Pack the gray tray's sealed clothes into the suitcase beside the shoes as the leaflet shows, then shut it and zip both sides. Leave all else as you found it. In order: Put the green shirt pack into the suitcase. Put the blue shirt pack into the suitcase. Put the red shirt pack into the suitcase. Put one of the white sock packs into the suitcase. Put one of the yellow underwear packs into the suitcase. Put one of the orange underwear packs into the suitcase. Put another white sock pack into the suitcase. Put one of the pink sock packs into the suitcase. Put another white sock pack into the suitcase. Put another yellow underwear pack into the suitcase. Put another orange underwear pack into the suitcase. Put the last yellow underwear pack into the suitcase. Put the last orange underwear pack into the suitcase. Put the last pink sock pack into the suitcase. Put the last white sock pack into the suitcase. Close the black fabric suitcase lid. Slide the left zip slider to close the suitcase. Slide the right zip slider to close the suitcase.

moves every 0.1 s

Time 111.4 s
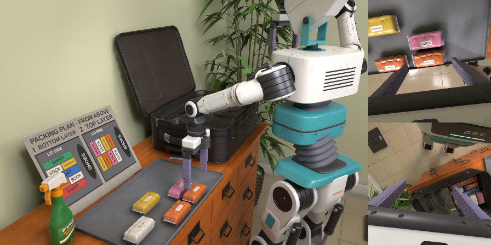C520 R612564633499600500414499450128e682515654 L510655512500600500546500589121e559556465

L499511500
L499521500e486500503
L500524500e482496505
L500522500e483499505
L500519500e489505502
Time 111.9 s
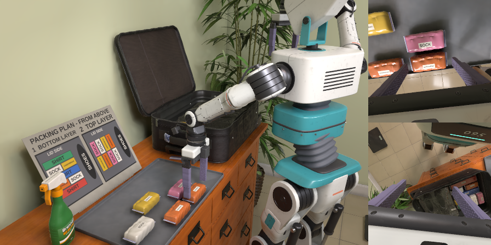C520 R612564633499600500414499450128e682515654 L510665512500600500546500589121e552556466

L500516500
L500510500
L500503500
hold
L500500500500500500460
L500500500500500500460
L500500500500500500460
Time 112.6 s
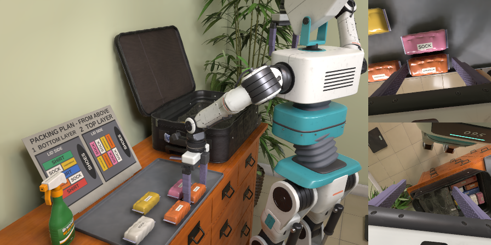C520 R612564633499600500414499450128e682515654 L509669512500600500546500589121e550557467

hold
hold
L500500500500500500490
L500497500500500500490
L500482500500500500490
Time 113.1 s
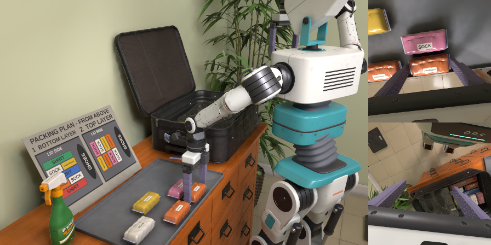C520 R612564633499600500414500450128e682515654 L509669512500600500546500589111e550557467

L500465502500501500500
L501458513500504499500e512488499
L501459525500507499500
L500465536500512500500
L500470542500516500500
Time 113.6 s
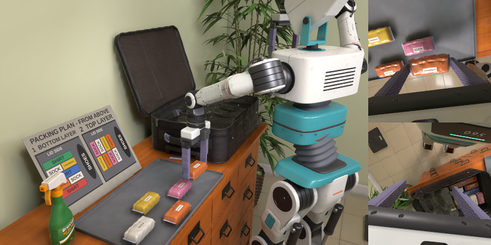C520 R612564633500600500414500450128e682515654 L510648522499600500556501583111e552552467

L500471545500517499500
L500472546501517499500e464510511
L500473546501517500500e460513516
L500474546500517500500e456514519
L501477547500518500500
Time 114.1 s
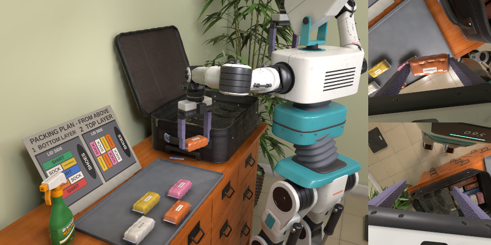C520 R612564633499600500414500450128e682515654 L510633547500600499580501560111e531556476

L500479549501518500500
L500483550500517499500
L500488551500517499500
L500494552501517500500
L500498553501517501500
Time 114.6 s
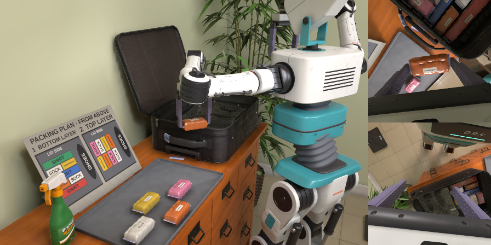C520 R612564633499600500414500450128e682515654 L510625574500600500595500531111e505568500

L500499553500517500500
L500500553500517500500e479521561
L500500553501517501500
L500500553501518501500
L500500553501518500500e496504554
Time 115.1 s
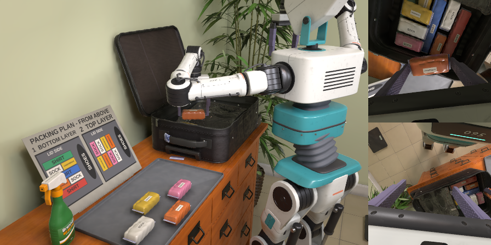C520 R612564633499600500414500450128e682515654 L510625600500600499600500502111e495580534

L500500553501517500500e499494549
L500500553501517501500e502491546
L500502553501517501500e506494547
L499506552501517501500
L499511551502516500500
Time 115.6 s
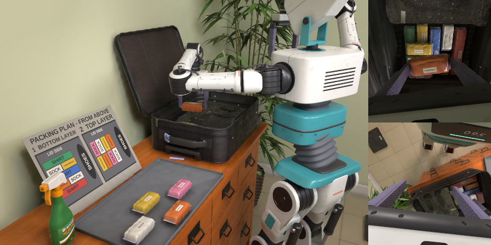C520 R612564633499600500414500450128e682515654 L511626629500600499595499469111e498577562

L499518548502512500500
L499526542501508501500
L499533529
L499534516
L499522506
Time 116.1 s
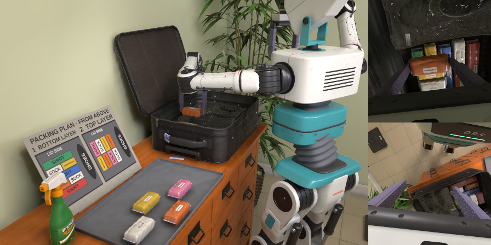C520 R612564634499600500414500450128e682515654 L511639651500600499589499453111e505582578

hold
L499500500501500500500
hold
L500502499
L499510499
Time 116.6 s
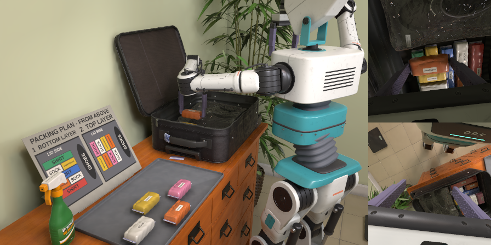C520 R612564633499600500414499450128e682515654 L511643652500600500589500453111e505583577

L499518498
L499523499
L500523500
L501517500
L500512500500500500510
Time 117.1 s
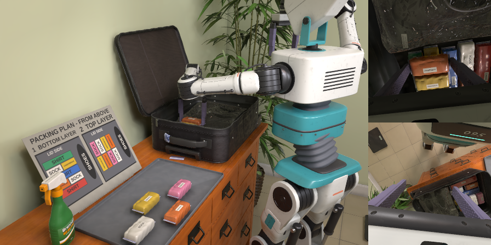C520 R612564633499600500414499450128e682515654 L511653651500600500589500453111e505587576

L499506500500500500507
hold
hold
L500497500
L500481500500499500500
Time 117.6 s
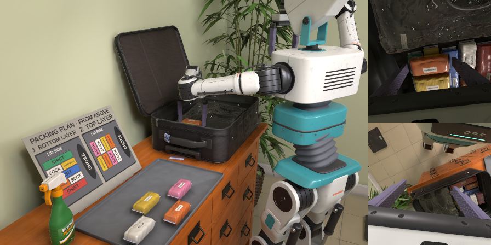C520 R612564633499600500414499450128e682515654 L511655651500600500588500453121e506588576

L500464498500497500500
L498455491500493500500
L495456481500489500500
L491465468500486500500
L489475457499486499500
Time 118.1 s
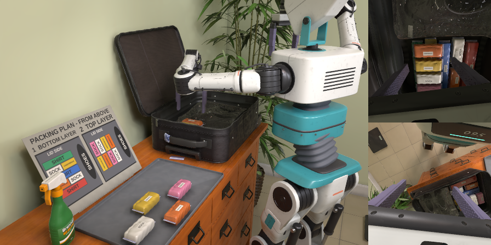C520 R612564634499600500414499450128e682515654 L508634643499600501595501468118e501580569

L487485451499486499500
L486491450499486500503
L486496449499486500500
L486499448499487499500
L487501448499487499500
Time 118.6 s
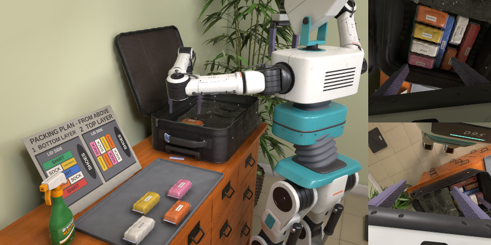C520 R612564633499600500414499450128e682515654 L501628616499600500600501494118e495578542

L487501448500486499500
L486501448499486499500
L486500449499486500500
L486501449499486500500
L486502449499487499500
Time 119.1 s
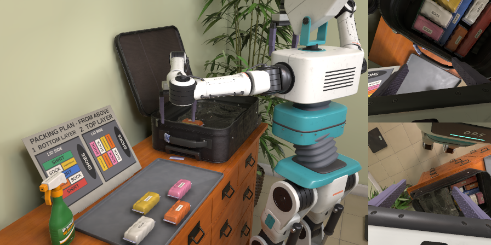C520 R612564633499600500414499450128e682515654 L493629587500600500598500521121e499573513

L486504449500487499500
L487506449500486500500
L487509449499486500500
L487512450499487500503e527489466
L486515451500487500500e528488470
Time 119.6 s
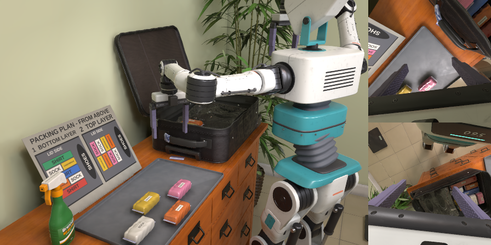C520 R612564633499600500414499450128e682515654 L486632562500600500590500543121e513565489

L486516452500486500500e527489474
L487517451499486500500
L487517452500486500500
L487517452500486500500
L487517451499486501500
